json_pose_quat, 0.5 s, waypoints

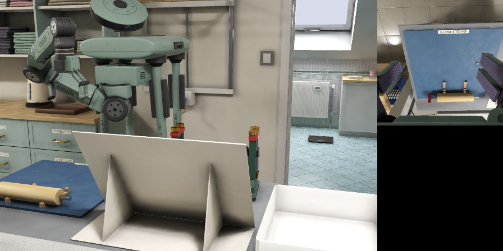R 542 -19 1129, 0 0 -100, 0 100 0, 120. Base. Camera 1814 906 1358, -92 -33 -22, -34 94 -1
{"arm": {"position": [0.542, -0.019, 1.129], "rotation": [0.000, 0.001, 1.000, 0.001], "gripper": 0.120}, "base": [0.000, 0.000, 0.000]}

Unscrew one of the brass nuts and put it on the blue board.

{"arm": {"position": [0.542, -0.017, 1.128], "rotation": [0.000, 0.000, 1.000, 0.000]}, "base": [0.000, 0.064, 0.000]}
